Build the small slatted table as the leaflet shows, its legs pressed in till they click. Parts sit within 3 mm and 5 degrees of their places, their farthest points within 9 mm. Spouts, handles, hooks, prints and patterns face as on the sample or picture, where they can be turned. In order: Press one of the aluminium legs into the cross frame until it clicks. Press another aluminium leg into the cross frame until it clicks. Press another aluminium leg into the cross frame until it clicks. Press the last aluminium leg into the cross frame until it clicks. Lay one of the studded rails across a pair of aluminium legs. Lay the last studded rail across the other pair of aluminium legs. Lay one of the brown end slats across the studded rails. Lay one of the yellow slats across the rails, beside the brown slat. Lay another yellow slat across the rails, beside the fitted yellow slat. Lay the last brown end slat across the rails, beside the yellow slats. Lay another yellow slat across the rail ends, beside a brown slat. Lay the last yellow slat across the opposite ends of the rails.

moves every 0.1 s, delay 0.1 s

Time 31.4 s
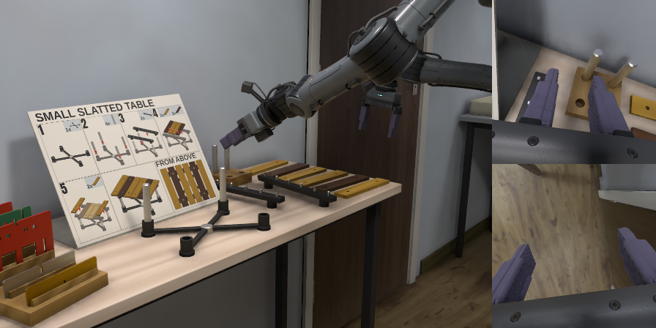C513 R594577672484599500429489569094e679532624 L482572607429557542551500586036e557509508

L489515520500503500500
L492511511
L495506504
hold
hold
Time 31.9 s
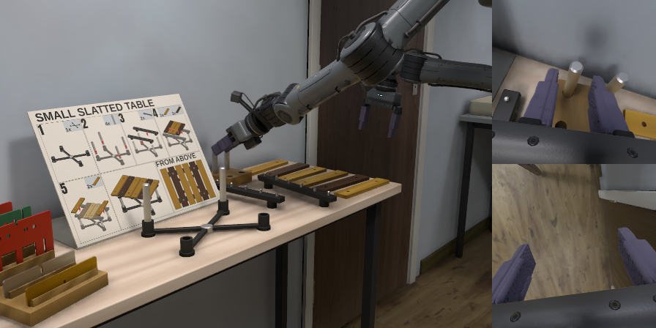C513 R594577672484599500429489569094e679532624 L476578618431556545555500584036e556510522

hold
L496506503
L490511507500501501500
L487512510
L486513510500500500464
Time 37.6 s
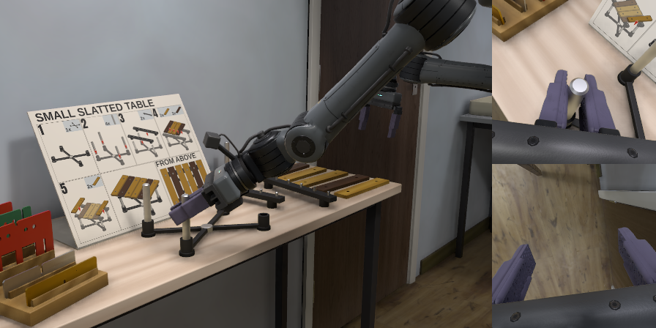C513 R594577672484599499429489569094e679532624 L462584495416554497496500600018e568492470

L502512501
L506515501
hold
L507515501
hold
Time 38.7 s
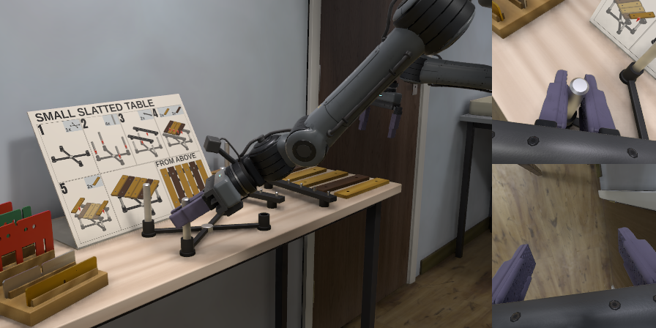C513 R595577672484599499429489569094e679533624 L462585495416554497496500600018e568494471

L498496500
hold
hold
L500499500
L500500500501500500518
L500503500
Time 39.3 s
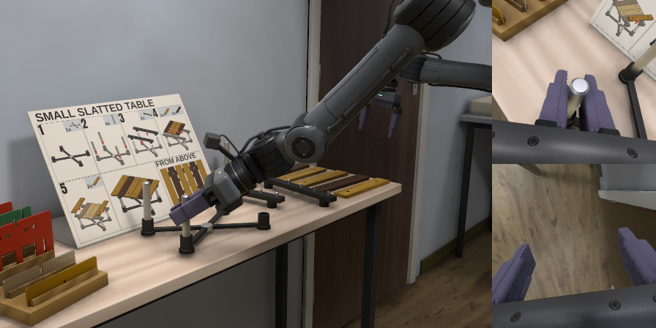C513 R594577672484599499429489569094e679533624 L462584495416554497496501600018e568492470

L500505500
hold
hold
hold
hold
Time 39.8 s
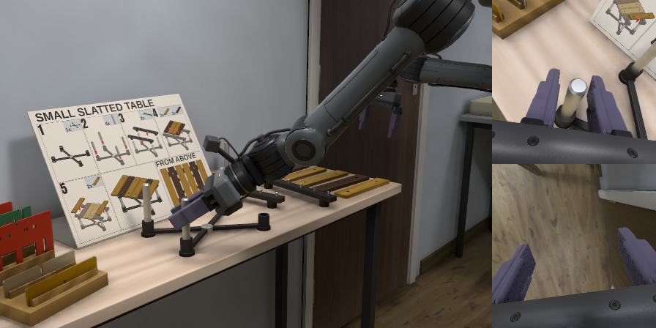C513 R594577672484599499429489569094e679532624 L462585495416554497496500600036e568493471

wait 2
L506495500
L514489500
L524482500
L531476502500501500500
L532476512500502500500
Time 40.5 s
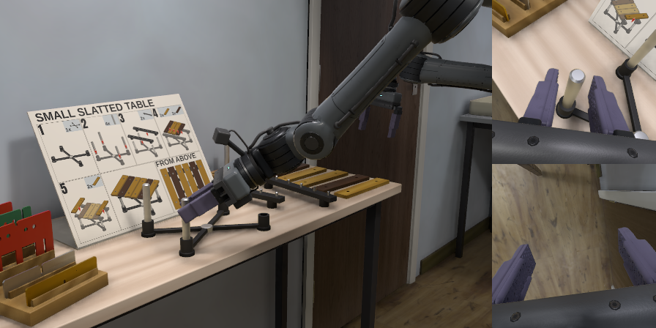C513 R594577672484599499429489569094e679532624 L468580495416554497496500600036e569487465

L528479525500504500500
L523484539500506500500
L518488547500507500500
L514491552500508499500
L511493553500509499500
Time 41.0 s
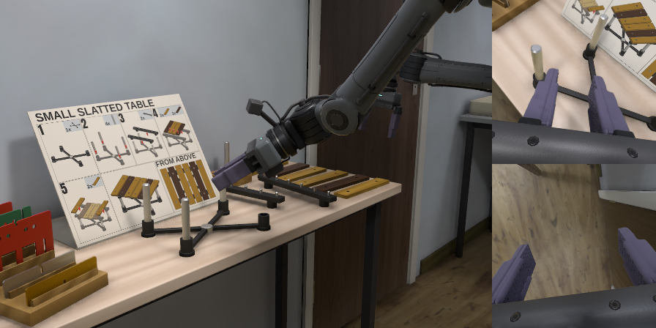C513 R594577672484599499429489569094e679532624 L482570511416554504505500600036e570479460

L508495553500509499500
L507496554500508499500
L507497555500508500500
L506498554500508500500
L504499554500508499500
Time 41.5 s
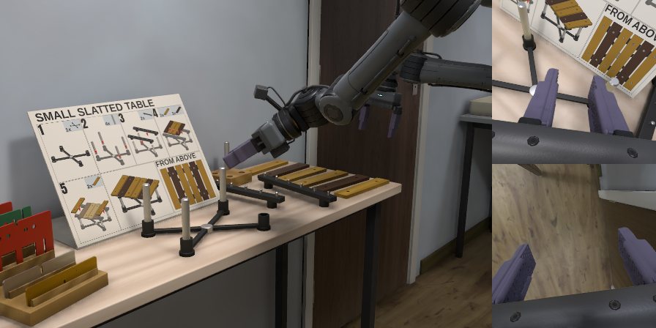C513 R594577672484599500429489569094e679532624 L486567541419555517521500598036e568488466

L502500553500508499500
L501501554500508499500
L501502554500508499500
L501503554500508500500
L501503553500509500500
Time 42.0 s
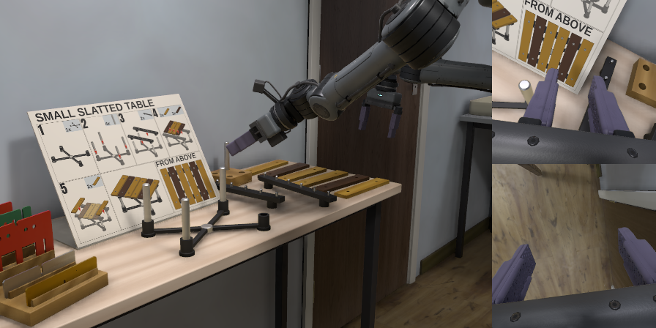C513 R594577672484599500429489569094e679532624 L487567571423557529535500594036e565501480

L501504553500509499500
L501505553500509499500
L501505554500509499500
L501505553499508499500
L501507549499508499500
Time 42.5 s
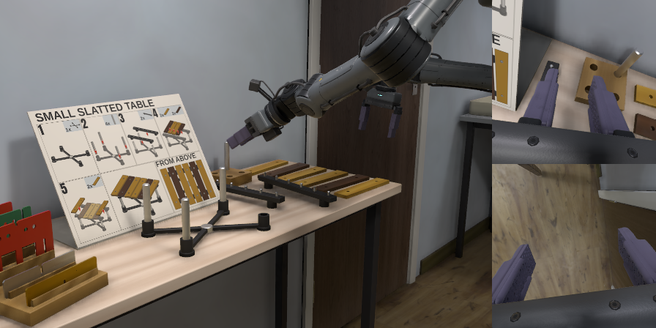C513 R594577672484599500429489569094e679532624 L487570601429558541550500586036e560509500

L500509544500507499500
L497511537500506500500
L495513533500505500500
L494513523500503500500
L494512514
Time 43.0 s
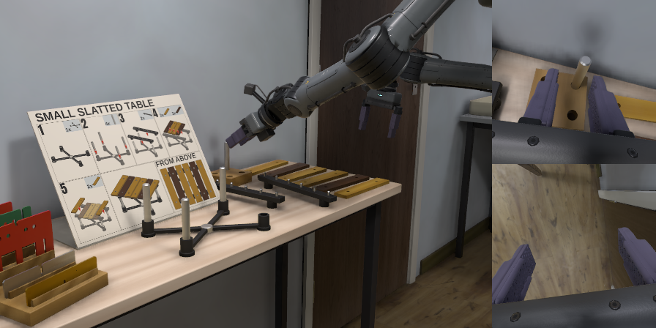C513 R594577672484599500429489569094e679532624 L486575624435558549561500579036e558512520

L496508505
hold
hold
hold
hold
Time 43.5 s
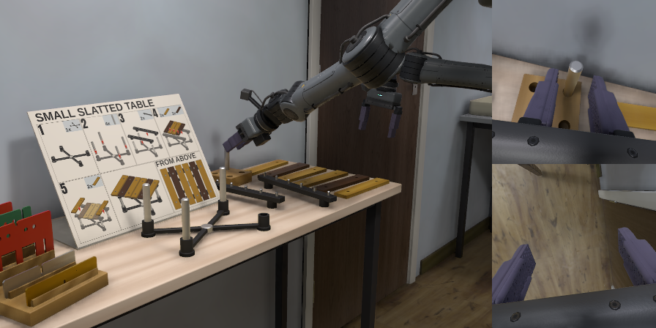C513 R594577672484599499429489569094e679532624 L484578628436558550561500579036e558512526

hold
L495505504
L490510508500501499500
L488512511
L486513510500500500464
L489513509
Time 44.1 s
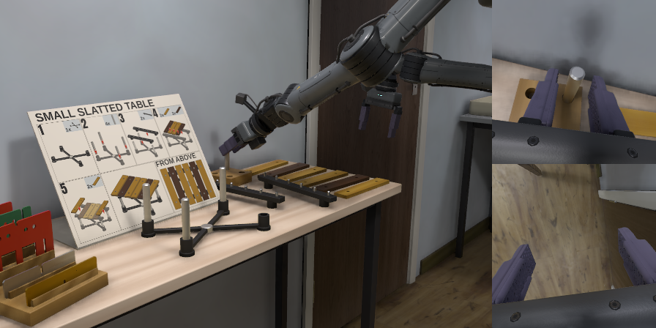C513 R594577672484599500429489569094e679532624 L480582631437559550562500578036e557512532

L491510508
L495506504
hold
hold
hold
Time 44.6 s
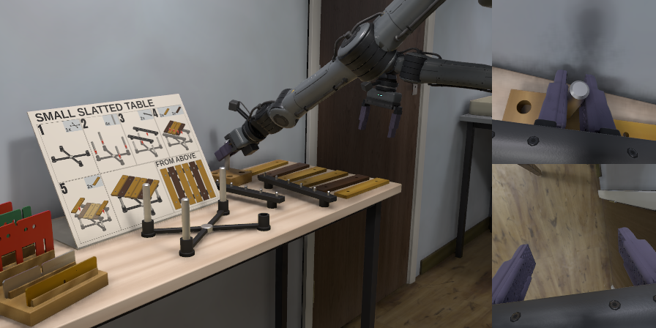C513 R594577672484599500429489569094e679532624 L476587634437559550562500578018e558510542

hold
hold
L500492500
L500482499
L500470494500499500500
L502463487500498500500
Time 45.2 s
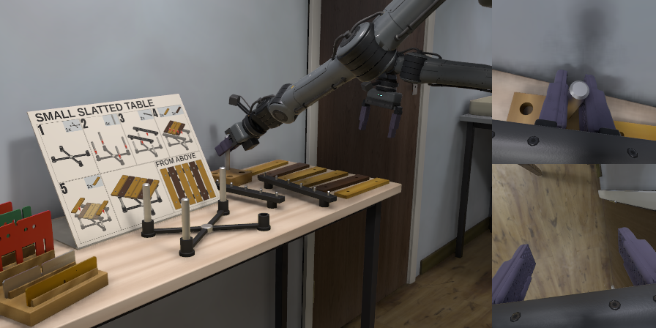C513 R594577672484599499429489569094e679532624 L476581633436559550562500579018e557510539

L505466472500496500500e497501455
L508474458500495500500e502502449
L510482450500494500500
L510486448500493500500
L510489447500493500500
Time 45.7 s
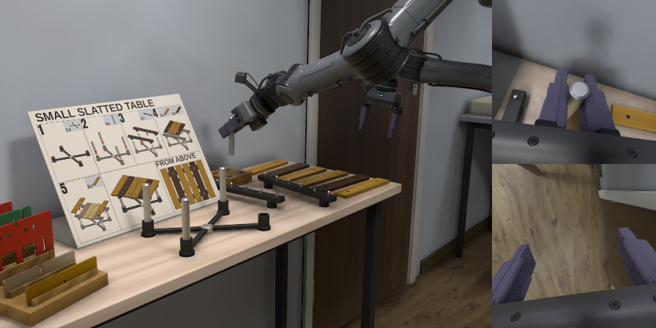C513 R594577672484599499429489569094e679533624 L481566613432559544554500584018e556509514

L511491446500493500500
L510494446500493500500
L510496446500494500500
L510498446500494500500
L511500446500493500500
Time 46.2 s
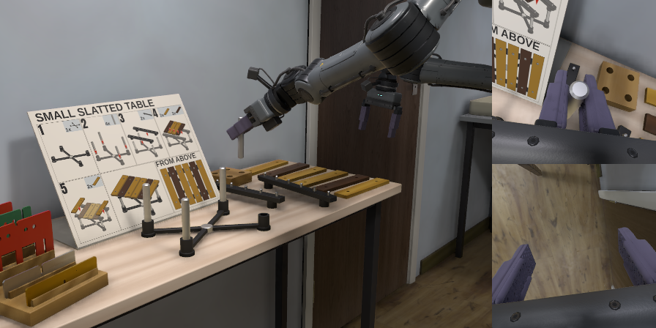C513 R594577672484599499429489569094e679533624 L486562587428559536544500590018e561503488

L511503446500493500500
L510505446500493500500
L510507446500493500500
L511509447500493500500
L510512449500493500500
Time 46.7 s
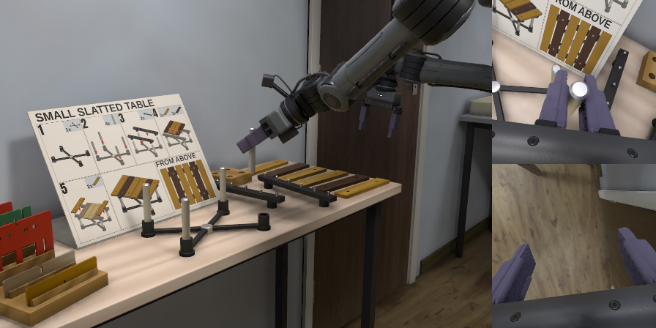C513 R594577672484599499429489569094e679533624 L493564554423559525531500595018e567490469

L510515452500494500500
L508519459500495501500
L506521469500496501500
L504521481500497500500
L502519491
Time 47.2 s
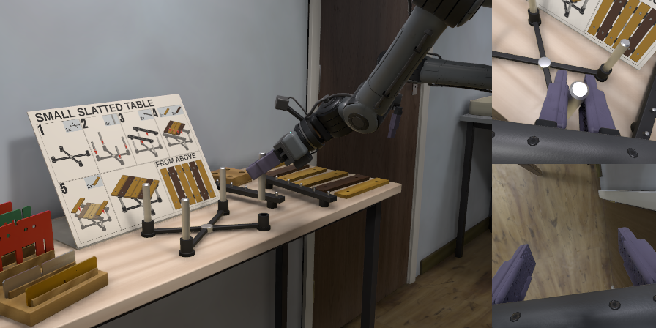C513 R594577672484599499429489569094e679533624 L498573532421559518522500598018e571483461

L501511497
hold
hold
hold
hold
L499504501500499500500
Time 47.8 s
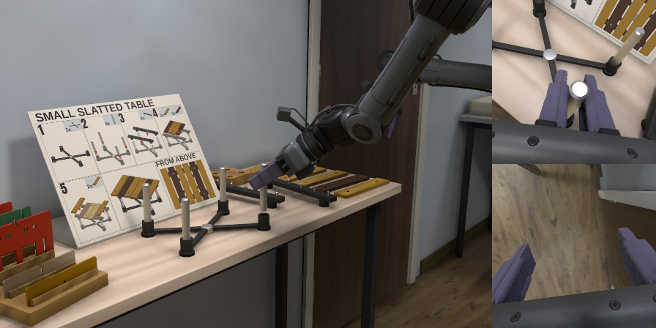C513 R594577672484599499429489569094e679533624 L499577530421559517521500598018e572486462

L500509502
L500511502
L500509501
L500506499
hold
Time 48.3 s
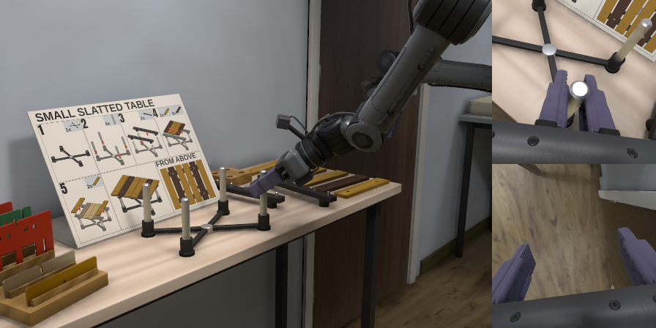C513 R594577672484599500429489569094e679533624 L499582531421559517520500598018e573490464

hold
hold
L500505500
L500510500
L502512500
L503513500
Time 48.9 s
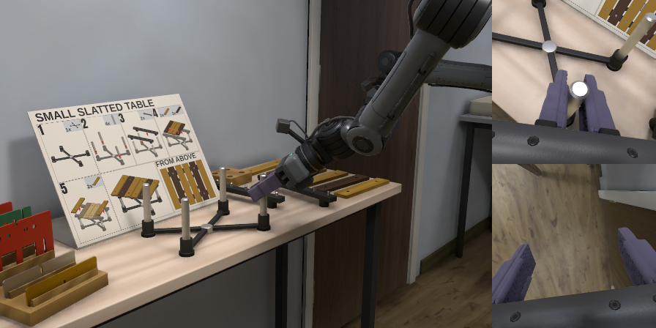C513 R594577672484599499429489569094e679533624 L499584531421559517520500598018e574492465

L503512500500500499500
L505514500
L505515500
hold
hold
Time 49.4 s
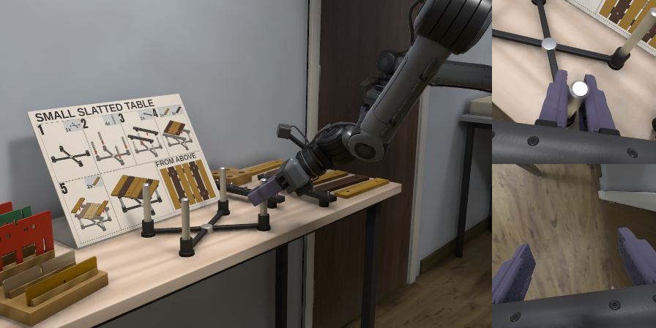C513 R594578672484599499429489569094e679532624 L499586531420558517520499598018e574494466

L503509500
L502503500
L501498500
L500494500
L499493500
L498496500
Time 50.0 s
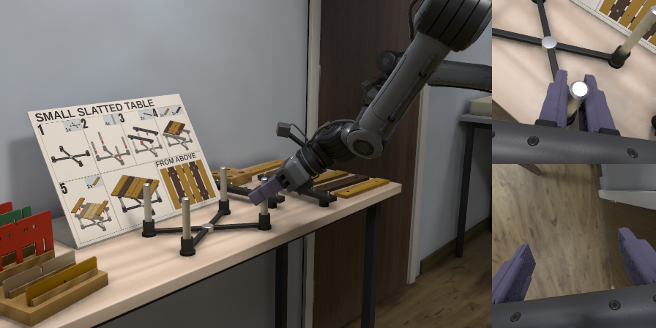C513 R595577672484599499429489569094e679533624 L499585531422560517520499598018e574492465

hold
hold
L499502500500500501518
L499505500
L500504500
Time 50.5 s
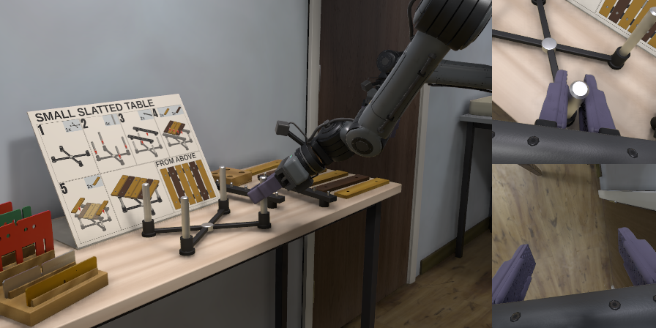C513 R594577672484599499429489569094e679533624 L499585531421559517520499598018e574492465

hold
hold
hold
L501501500
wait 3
L506495499
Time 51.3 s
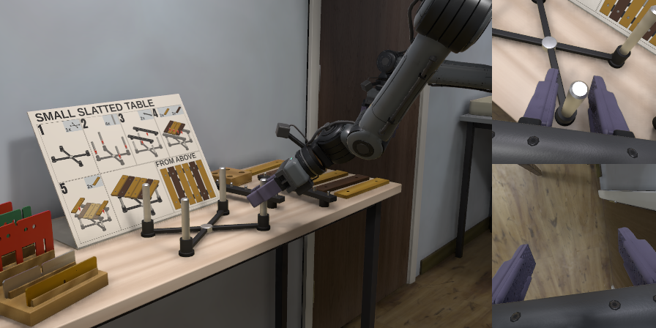C513 R594577672484599499429489569094e679533624 L499586531421559517520499598036e574493466

L513489497
L521481494
L528474495500500500507
L527471506500503500500
L521473520500507500500
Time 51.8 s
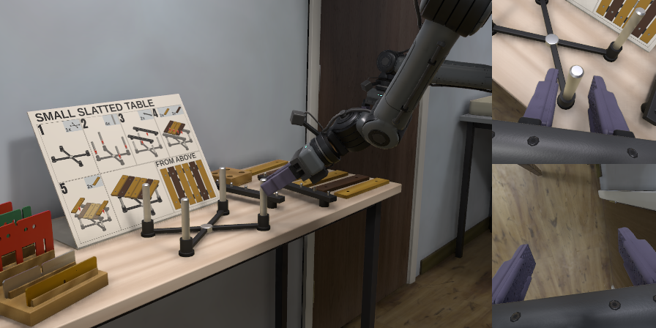C513 R594577672484599499429489569094e679533624 L508578529421559517521499598036e574486461

L510480535500510500500
L499488546500511501500
L489496551500511501500
L482504550500511500500
L478509548500510500500
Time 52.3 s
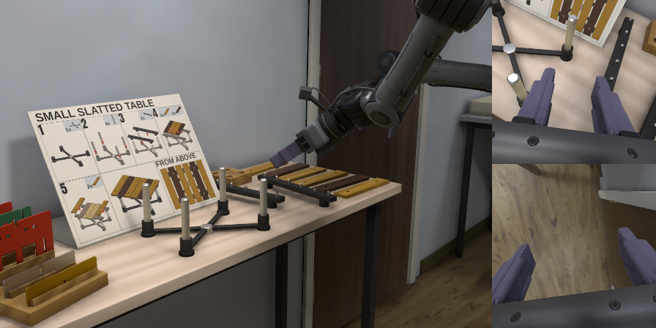C513 R594577672484599500429489569094e679533624 L511569549425559530537500593043e572487462

L477514545500510500500
L476518543500511500500
L475521539500511500500
L477522533500509500500
L481522526500507500500
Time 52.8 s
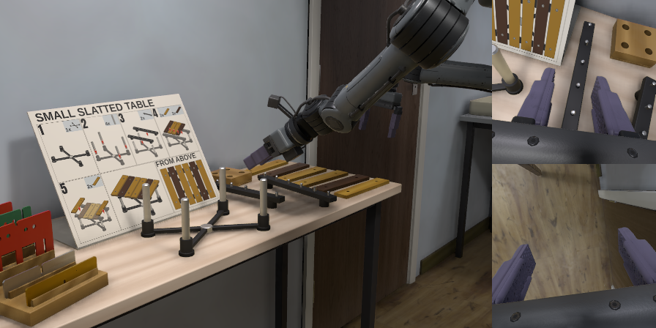C513 R594577672484599500429489569094e679533624 L497577573432559544555500584043e567500478

L487519517500505500500
L492515509
L496509503
hold
hold
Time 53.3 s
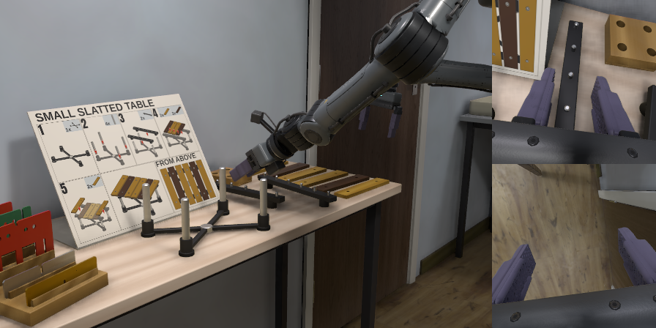C513 R594577672484599500429489569094e679533624 L491586582436559549561500579043e565507488

hold
hold
L498506501500499500500
L496512502500498500500
L495516503
L495517503500499499460
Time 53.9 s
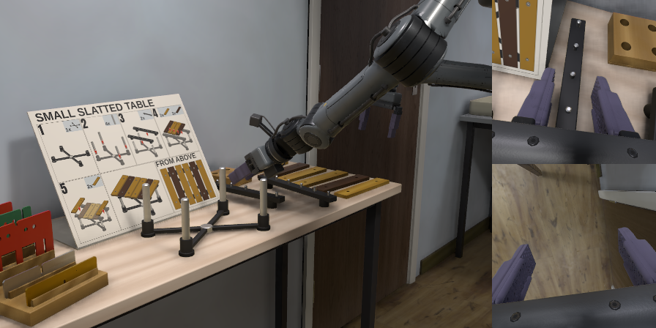C513 R594577672484599499429489569094e679533624 L490589582435559548560500580043e565508490

L495516502500499500460
L497512503500500500460
L499507502500500500500
L499502500500500500473
hold
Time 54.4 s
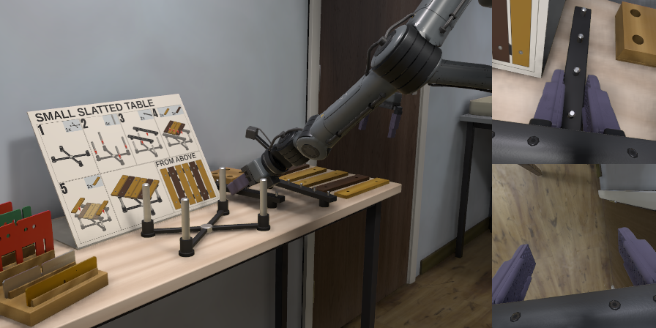C513 R594577672484599500429489569094e679533624 L487596584435559548559500581024e565512496

hold
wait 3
L500494499
L501485499500499500500
L507474501500497500500
L514467503500494500500
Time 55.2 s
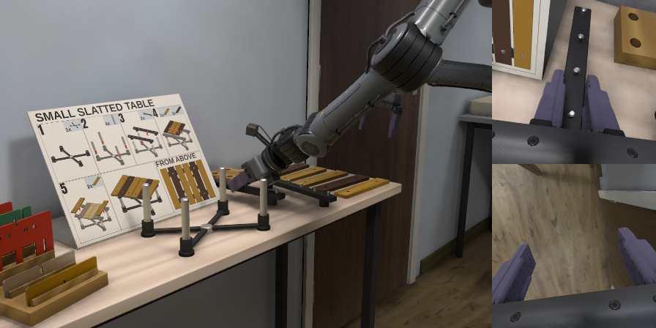C513 R594577672484599499429489569094e679533624 L488593583435559548559500581023e565510494

L521462504500491500500
L525459503500488500500
L521457497500485500500
L512457490500483500500
L500461483500482500500
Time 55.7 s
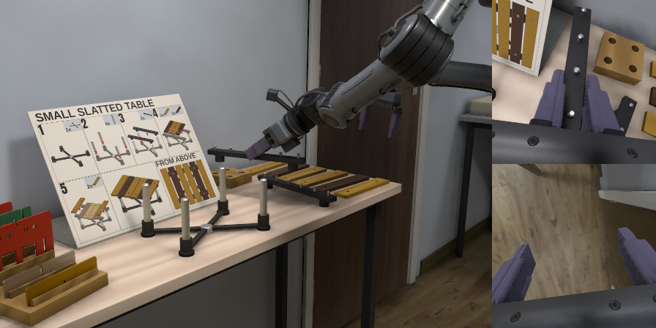C513 R594577672484599499429489569094e679533624 L498572584427559534542500591023e567507486

L490466476500482501500
L482471471500482501500
L478476469500482500500
L476481470500481500500
L475487470500481500500
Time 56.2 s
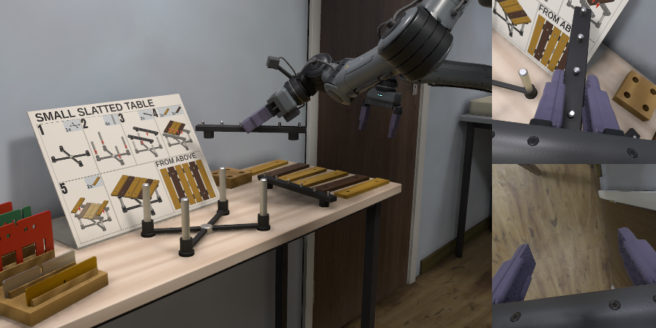C513 R594577672484599499429489569094e679533624 L493554571420559508510500600023e565504485

L475493471499482500500
L475497472499482500500e490499512
L475500473500482501500e491501515
L476504474500482500500e491501516
L476507474500482500500e491502517
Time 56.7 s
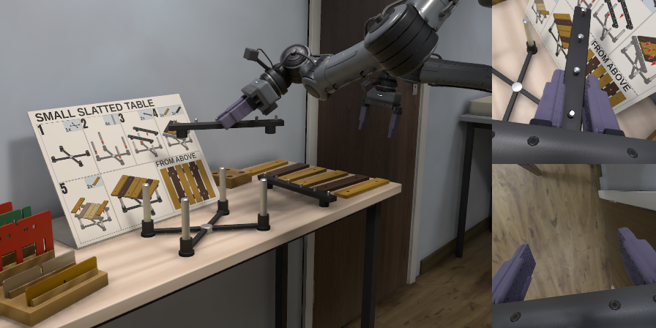C513 R594577672484599500429489569094e679533624 L480550555422559480475500597023e560504490

L475508475500482500500
L475511476500482500500
L476514476500483500500
L479518478500485500500
L483522482500487500500
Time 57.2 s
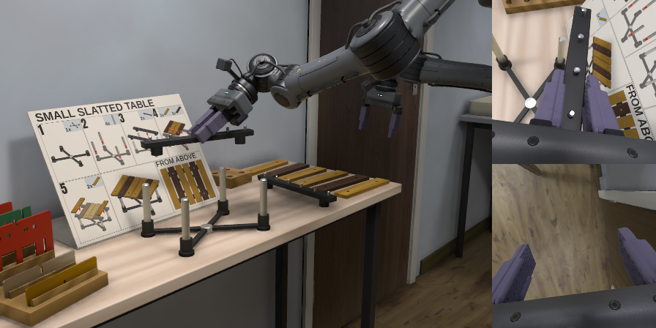C513 R594577672484599500429489569094e679533624 L466556541433559454444500583023e557506501

L489521489500491500500
L496518495
L499510498
L500504500500500500500
hold
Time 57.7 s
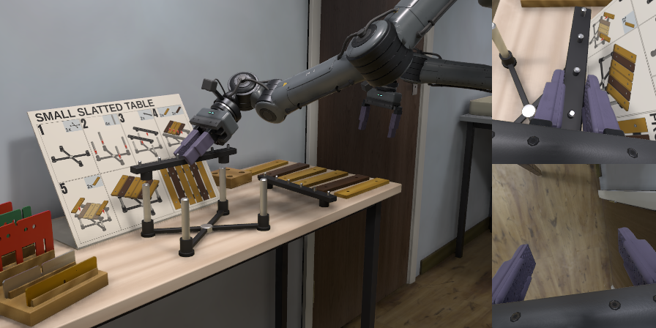C513 R594577672484599500429489569094e679533624 L461566535440559446433500574023e557510510

hold
L499503500500500501500
L498507500
L499509501
L499509501
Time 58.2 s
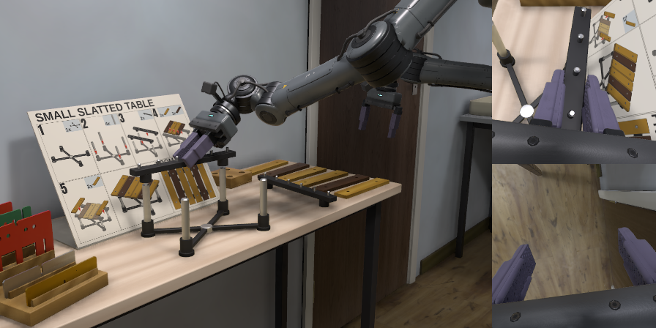C513 R594577672484599499429489569094e679533624 L461567535440559445432500574023e557510512

L500509500
L500510500
L501511500
L501510500
L501507501
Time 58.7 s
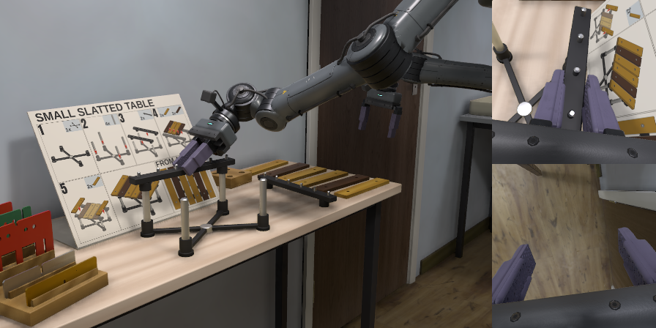C513 R594577672484599499429489569094e679533624 L460572535440559445432499574024e558511514

L501505501500500500500
hold
hold
L501502500500500500517
L501500500
hold
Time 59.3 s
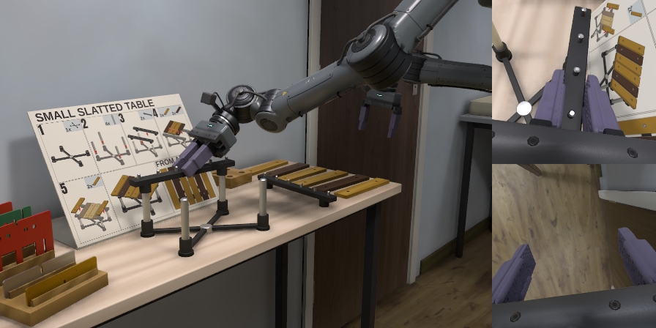C513 R594578672484599499429489569094e679533624 L460572535440559445432500573023e558512515

hold
hold
hold
hold
hold
L503492502
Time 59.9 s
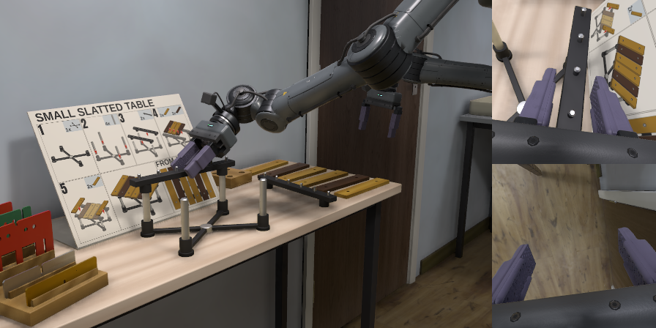C513 R594577672484599499429489569094e679533624 L461572535440559445432499573040e558512514

L506484505
L510475509500503500503
L514471512500506500500
L519475514500511500500e499491473
L523481516500516500500e504493470
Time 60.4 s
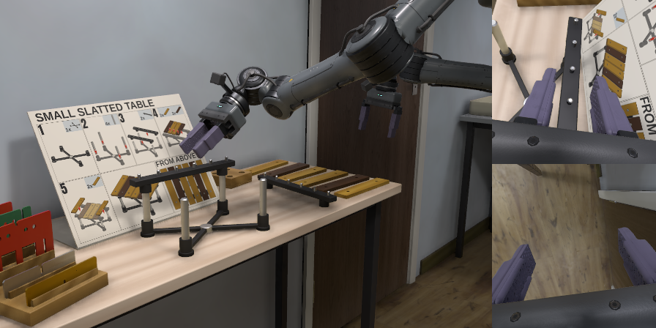C513 R594577672484599499429489569094e679533624 L466561540436559450437499578040e556508507

L525486516500518499500
L524488516500518499500
L524492516499518500500
L526496517500519500500
L529500517500519499500
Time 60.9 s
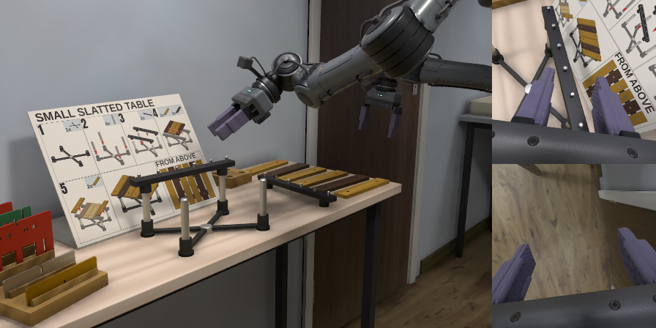C513 R594577672484599499429489569094e679533624 L479554549424559474467500595043e560504491

L531502518500518500500
L531504519500518500500
L532506520500518499500e512497484
L535510519500518499500e512498486
L535512520500518500500
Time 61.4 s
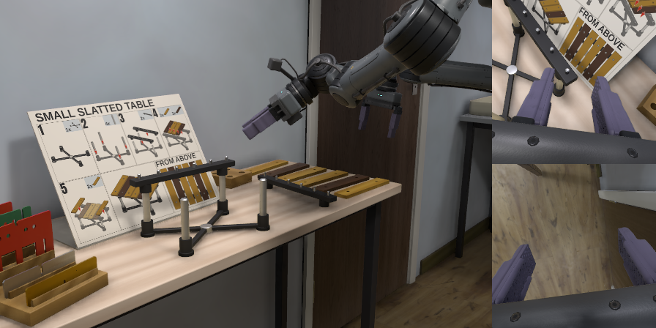C513 R594577672484599499429489569094e679533624 L497556560420560501502500600043e567502480

L532513520500518500500
L530515520500518499500
L528517520500519499500
L525518519500519500500
L522520519500518500500
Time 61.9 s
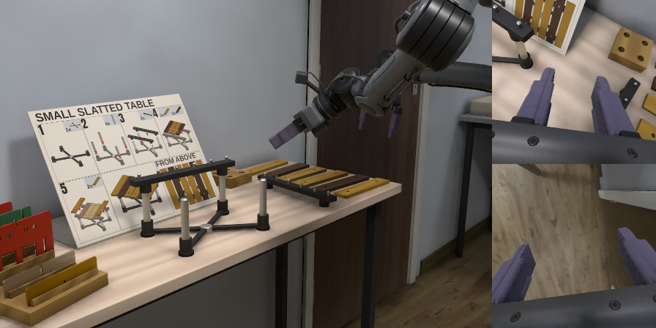C513 R594577672484599499429489569094e679533624 L514564571426561529536500593043e570500475

L520521519500518499500
L518523519500519499500
L515524518500518499500
L514526519500518500500
L512527520500517500500
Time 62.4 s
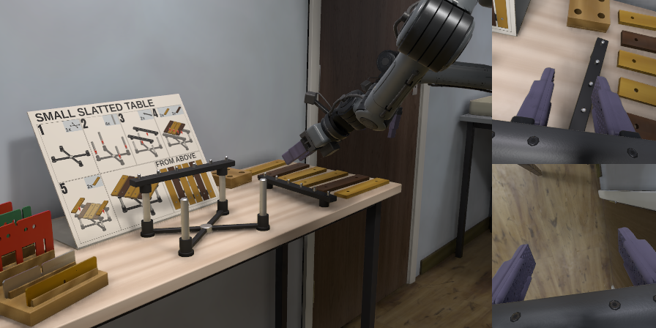C513 R594577672484599499429489569094e679533624 L523577582440561552566500575043e570501475

L507523516500511499500
L501517510499506499500
L500510504
L500503501
hold
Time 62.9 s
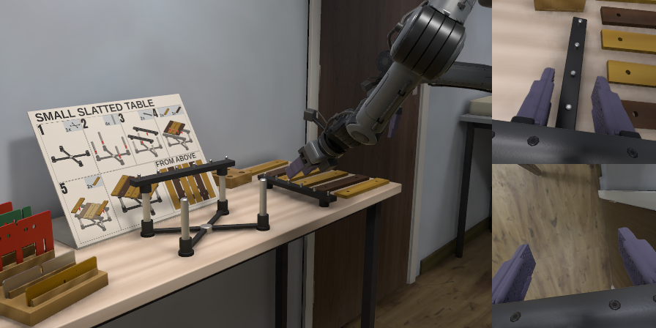C513 R594577672484599500429489569094e679533624 L526587588449562560576500564043e569504480

hold
hold
hold
L499500500
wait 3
L499505501
L497511503501500500500
L497516505
